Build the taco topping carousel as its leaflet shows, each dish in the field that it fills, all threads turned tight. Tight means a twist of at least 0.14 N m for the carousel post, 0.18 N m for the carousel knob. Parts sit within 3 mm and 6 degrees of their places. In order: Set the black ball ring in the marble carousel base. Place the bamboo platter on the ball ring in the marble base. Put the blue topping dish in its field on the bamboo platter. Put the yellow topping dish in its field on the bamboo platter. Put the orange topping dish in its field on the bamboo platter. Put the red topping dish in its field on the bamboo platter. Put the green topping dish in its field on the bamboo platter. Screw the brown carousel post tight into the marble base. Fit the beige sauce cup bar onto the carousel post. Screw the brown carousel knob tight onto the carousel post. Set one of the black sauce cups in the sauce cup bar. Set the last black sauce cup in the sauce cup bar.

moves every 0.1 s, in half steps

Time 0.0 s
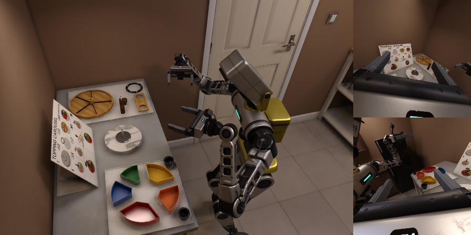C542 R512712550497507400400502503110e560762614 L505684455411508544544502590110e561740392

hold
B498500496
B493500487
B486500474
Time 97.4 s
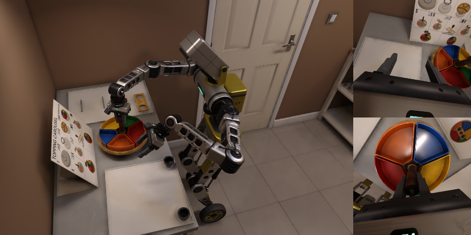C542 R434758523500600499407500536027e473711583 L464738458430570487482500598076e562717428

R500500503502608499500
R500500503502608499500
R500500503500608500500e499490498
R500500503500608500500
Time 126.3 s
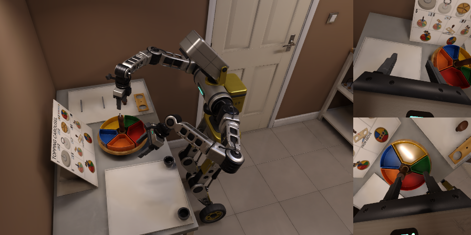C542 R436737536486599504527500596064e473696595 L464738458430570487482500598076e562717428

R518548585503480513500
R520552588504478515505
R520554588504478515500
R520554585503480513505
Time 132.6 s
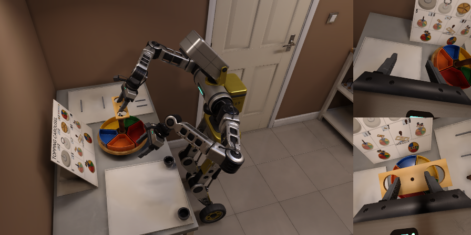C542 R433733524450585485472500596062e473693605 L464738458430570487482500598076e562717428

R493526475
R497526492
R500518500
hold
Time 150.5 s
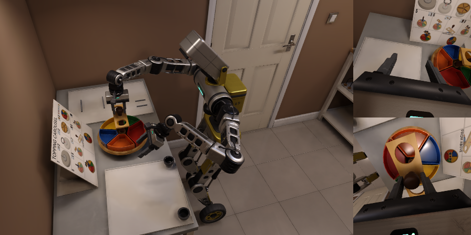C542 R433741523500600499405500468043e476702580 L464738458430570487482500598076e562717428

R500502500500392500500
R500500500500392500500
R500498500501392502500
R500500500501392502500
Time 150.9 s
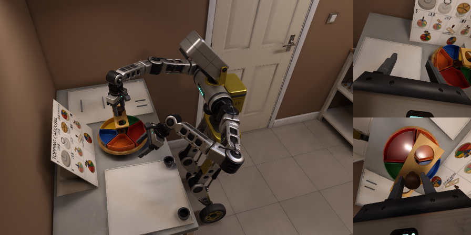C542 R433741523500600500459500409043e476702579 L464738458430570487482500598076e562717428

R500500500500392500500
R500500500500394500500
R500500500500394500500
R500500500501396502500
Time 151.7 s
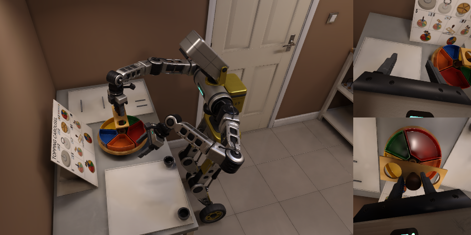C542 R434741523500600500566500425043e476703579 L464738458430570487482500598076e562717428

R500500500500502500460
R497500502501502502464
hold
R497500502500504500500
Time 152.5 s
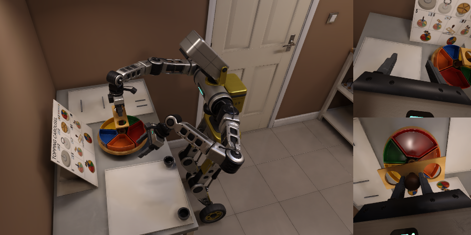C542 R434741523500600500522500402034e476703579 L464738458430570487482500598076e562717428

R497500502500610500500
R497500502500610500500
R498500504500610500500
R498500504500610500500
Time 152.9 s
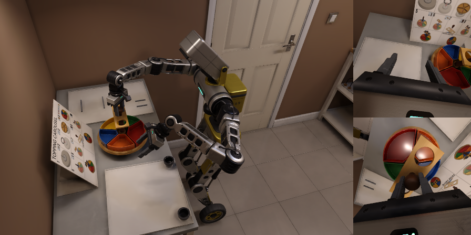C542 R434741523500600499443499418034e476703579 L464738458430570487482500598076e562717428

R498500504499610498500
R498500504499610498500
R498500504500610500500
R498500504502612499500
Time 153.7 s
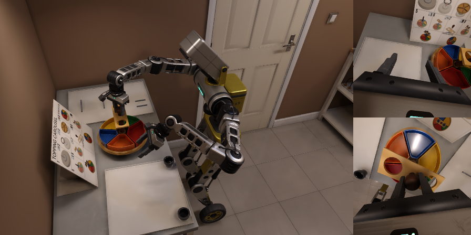C542 R434741523499600499423500564034e476702580 L464738458430570487482500598076e562717428

R498500504499610498500
R498500504499610498500e503490500
R498500504499610498500
R498500504499610498500
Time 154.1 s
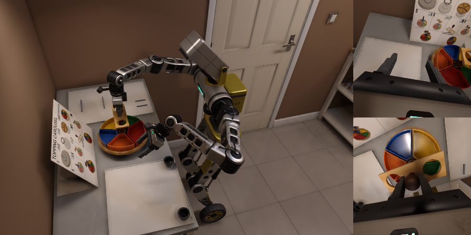C542 R434741523499600500495500600034e477700580 L464738458430570487482500598076e562717428

R498500504499610498500
R500500503500610500500
R498500504500610500500
R498500504500610500500
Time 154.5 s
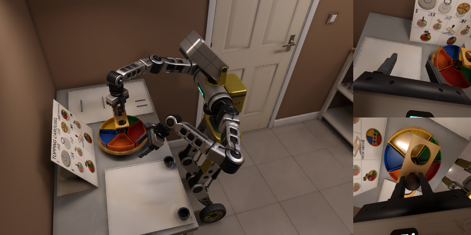C542 R434741523499600500570501571034e477700579 L464738458430570487482500598076e562717428

R498500504500610500500
R498500504500610500500
R497500502500610500500
R497500502500608500500
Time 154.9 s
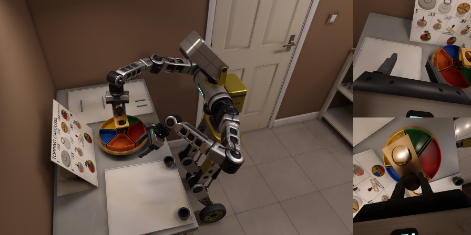C542 R434741523500600500600500496034e478699579 L464738458430570487482500598076e562717428

R497500502500574500500
R497500502500530500500
hold
hold
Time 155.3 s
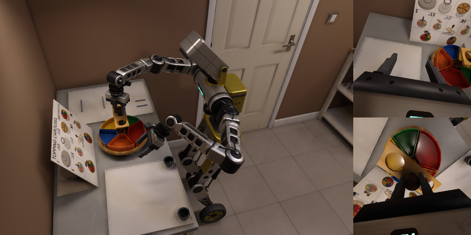C542 R434741523500600500594500465034e478699578 L464738458430570487482500598076e562717428

R497500502500502500510
R497500502500502500509
hold
hold
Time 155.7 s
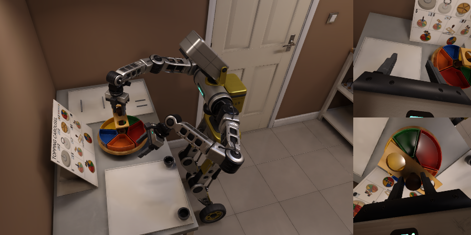C542 R433741523500600500593500464043e478699579 L464738458430570487482500598076e562717428

R502500499500482500500
R500500500500440500500
R500500500500406500500
R500500500500394500500
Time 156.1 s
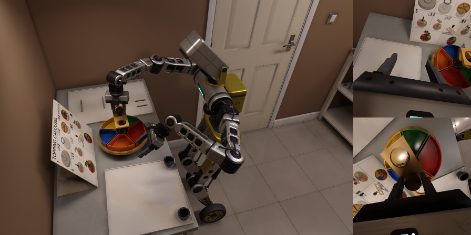C542 R433741523500600500600500504043e478700579 L464738458430570487482500598076e562717428

R500500500500392500500
R500500500500392500500
R500500500500392500500
R500500500500392500500
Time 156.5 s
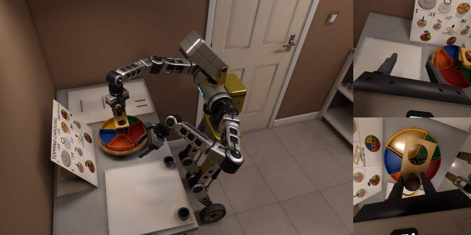C542 R433741523500600500565500576043e477700579 L464738458430570487482500598076e562717428

R500500500500392500500
R500500500500392500500
R500500500500394500500
R500500500500394500500
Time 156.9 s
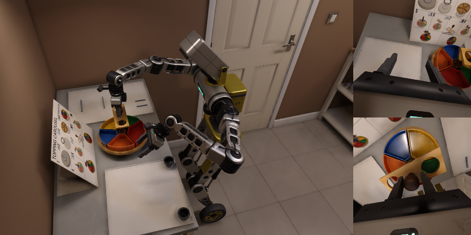C542 R433741523500600500488500599043e477701579 L464738458430570487482500598076e562717428

R500500500500392500500
R500500500500392500500
R500500500500392500500
R500500500500392500500
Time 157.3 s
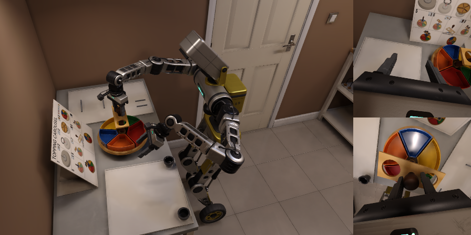C542 R433741523500600500419500558043e477702579 L464738458430570487482500598076e562717428

R500500500500392500500
R500500500500392500500
R500500500500392500500
R500500500500392500500
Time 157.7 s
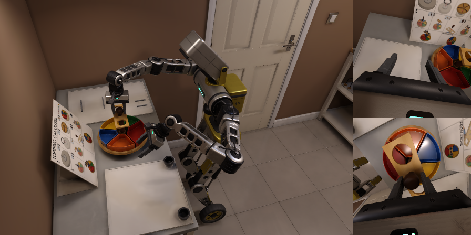C542 R433741523500600500402500479043e477702579 L464738458430570487482500598076e562717428

R500500500500392500500
R500502500500392500500
R500502500502392499500
R500500500502392499500
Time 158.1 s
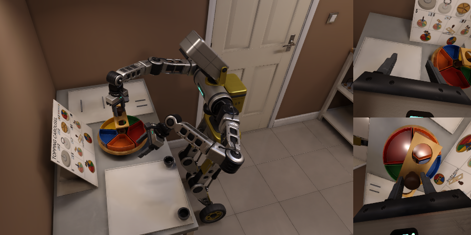C542 R433741523500600501449500414043e477703578 L464738458430570487482500598076e562717428

R500498500500394500500
R500500500500394500500
R500500500500392500500
R500500500500392500500
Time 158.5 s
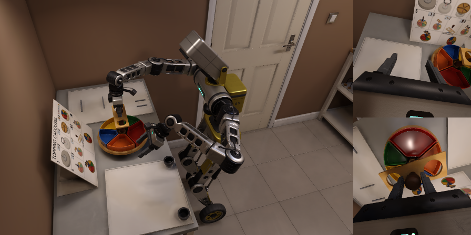C542 R434741523500600500529501404043e477703579 L464738458430570487482500598076e562717428

R500500500500410500500
R500500500500452500500
R500500500500486500500
hold
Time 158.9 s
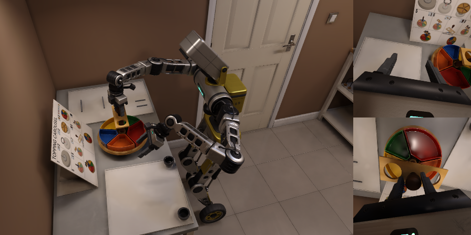C542 R433741523499600500566501425043e476703579 L464738458430570487482500598076e562717428

R500500500500500500460
R500500500500500500460
R500500500500500500460
R497500502500502500490
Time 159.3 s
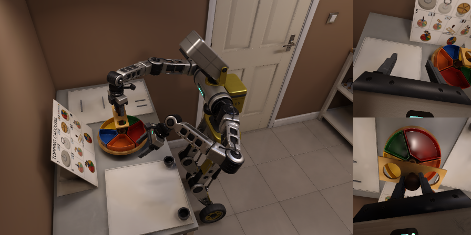C542 R434741523500600500566500425034e476703579 L464738458430570487482500598076e562717428

R497500502500518500490
R497500502501560502490
R497500502501596502500
R497500502500608500500
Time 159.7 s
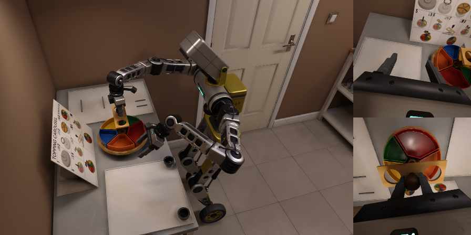C542 R434741523500600500531500405034e477703579 L464738458430570487482500598076e562717428

R498500504500610500500
R498500504501610502500
R498500504500610500500
R498500504500610500500
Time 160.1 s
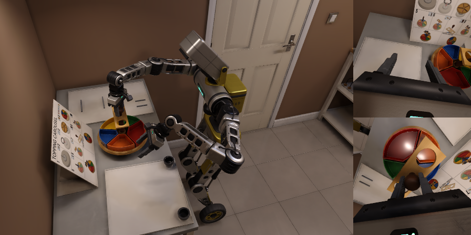C542 R434741523500600500451500413034e476703579 L464738458430570487482500598076e562717428

R498500504502610499500
R498500504500610500500
R498500504501610502500
R498500504502610499500
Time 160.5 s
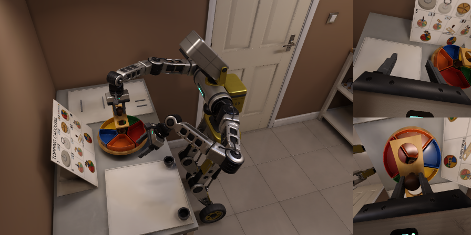C542 R434741523500600500403500477034e477703579 L464738458430570487482500598076e562717428

R498500504500610500500
R498500504500610500500
R498500504502612499500
R498500504502612499500
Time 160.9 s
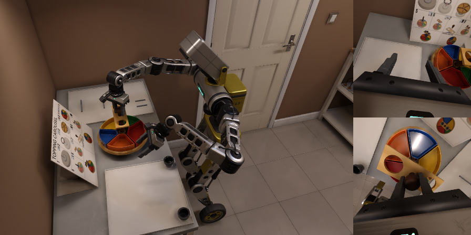C542 R434741523500600500417500556034e477702578 L464738458430570487482500598076e562717428

R498500504500610500500
R498500504500610500500e499490506
R498500504500610500500
R498500504500610500500
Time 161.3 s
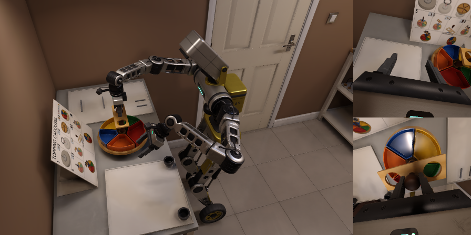C542 R434741523500600500486500599034e477701579 L464738458430570487482500598076e562717428

R498500504500610500500
R500500503500610500500
R500500503500610500500
R498500504500610500500
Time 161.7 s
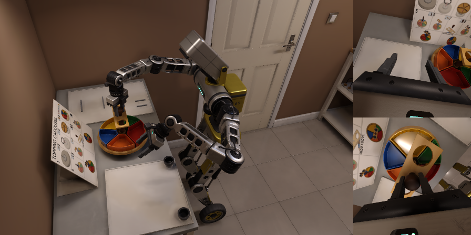C542 R434741523500600500563500577034e477700579 L464738458430570487482500598076e562717428

R498500504500610500500
R498500504500610500500
R497500502500610500500
R497500502500610500500
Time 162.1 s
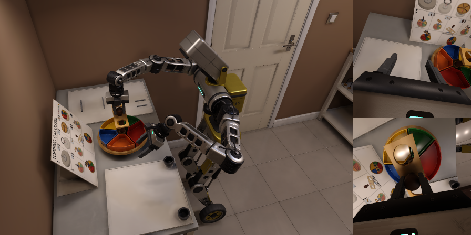C542 R434742523500600500600500506034e477700579 L464738458430570487482500598076e562717428

R497500502500592500500
R497500502500550500500
hold
hold
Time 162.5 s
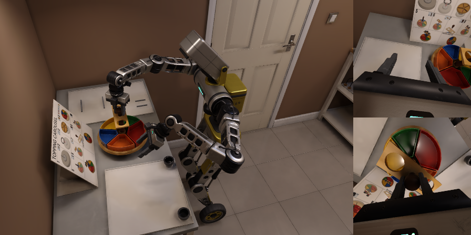C542 R434742523500600500593500464034e477699579 L464738458430570487482500598076e562717428

R497500502501502502510
R497500502501502502509
hold
hold
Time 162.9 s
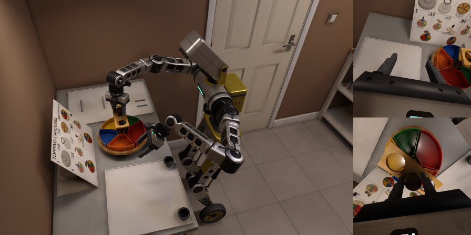C542 R433742523499600500593501464043e477699579 L464738458430570487482500598076e562717428

R501500502500498500500
R500500500500462500500
R500500500500418500500
R502500499500398500500
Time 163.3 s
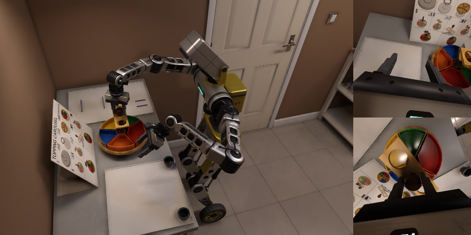C542 R433742523499600500600501494043e477700580 L464738458430570487482500598076e562717428

R500500500500394500500
R500500500500392500500
R500500500500392500500
R500500500500392500500
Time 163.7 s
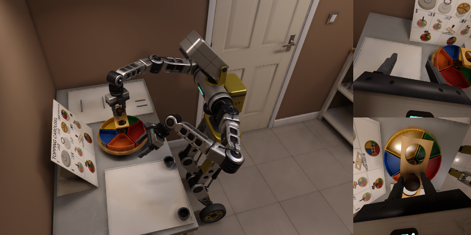C542 R433741523500600499573501569043e477700580 L464738458430570487482500598076e562717428

R500500500500392500500
R502500499500392500500
R500500500500392500500
R500500500500392503500
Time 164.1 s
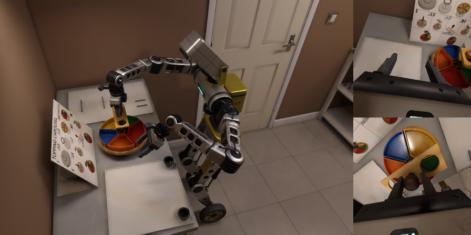C542 R434741523500600500498500600043e477701580 L464738458430570487482500598076e562717428

R500500500498392501500
R500500500500392500500
R500500500500392500500
R500500500500392500500
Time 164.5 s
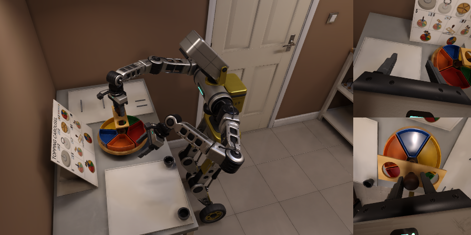C542 R434741523500600499425501566043e476702580 L464738458430570487482500598076e562717428

R500502500500392500500
R499502498500392500500
R499500498500392500500
R500500500498392501500
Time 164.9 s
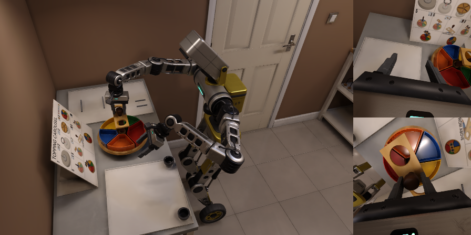C542 R433742523501600500401501489043e477702578 L464738458430570487482500598076e562717428

R501500502498392501500
R501498502500392500500
R500498500501392502500
R499500498501392502500
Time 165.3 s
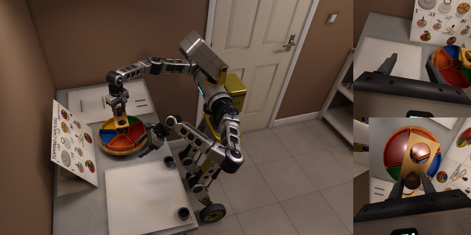C542 R434741523500600500441500419043e476703579 L464738458430570487482500598076e562717428

R500502500500392500500
R500500500500392500500
R498500501500392500500
R500500500500392500500
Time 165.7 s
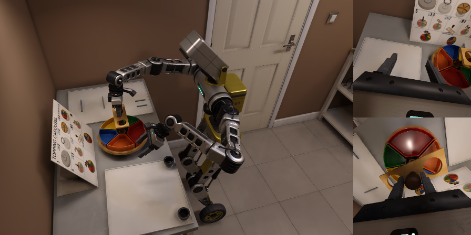C542 R433741523500600500520500402043e476703579 L464738458430570487482500598076e562717428

R502500499500396500500
R500500500500430500500
R500500500500472500500
hold
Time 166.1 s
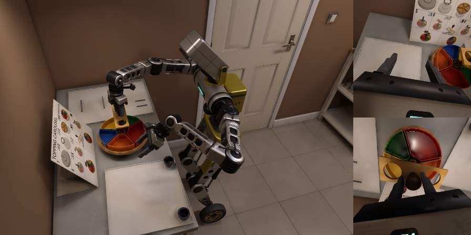C542 R433741523500600500566500425043e476703579 L464738458430570487482500598076e562717428

R500500500500500500460
R500500500500500500460
R500500500500500500460
hold
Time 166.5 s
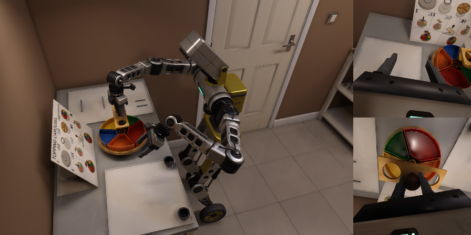C542 R434741523500600500567500426034e476703579 L464738458430570487482500598076e562717428

R497500502501504502500
R497500502501538502500
R498500504501582502500
R498500504502604499500
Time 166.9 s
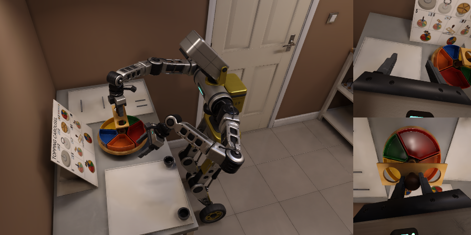C542 R434742523500600500542500409034e476703579 L464738458430570487482500598076e562717428

R498500504502610499500
R498500504501610502500
R498500504501610502500
R498500504502610499500
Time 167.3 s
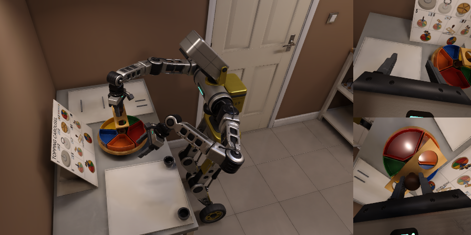C542 R434742523500600500462500408034e476703579 L464738458430570487482500598076e562717428

R498500504502610499500
R498500504502610499500
R498500504502612499500
R498500504502612499500
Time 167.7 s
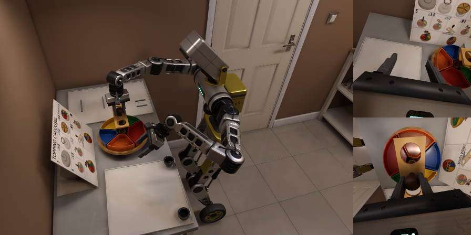C542 R434742523500600499406500466034e476703579 L464738458430570487482500598076e562717428

R498500504502610499500
R498500504502610499500
R498500504499610498500
R498500504499610498500
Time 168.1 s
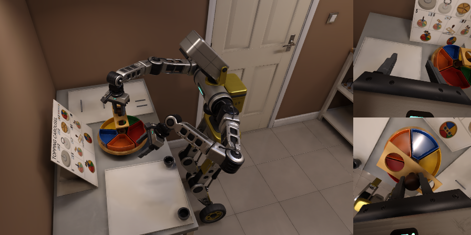C542 R434742523500600499412500547034e476702580 L464738458430570487482500598076e562717428

R498500504500610497500
R498500504500610497500e504492499
R498500504500610500500
R498500504500610500500
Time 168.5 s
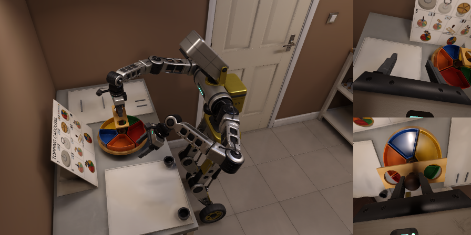C542 R434742523500600499474500597034e477701579 L464738458430570487482500598076e562717428

R498500504500610500500
R498500504500610500500
R498500504500610500500
R498500504500610500500
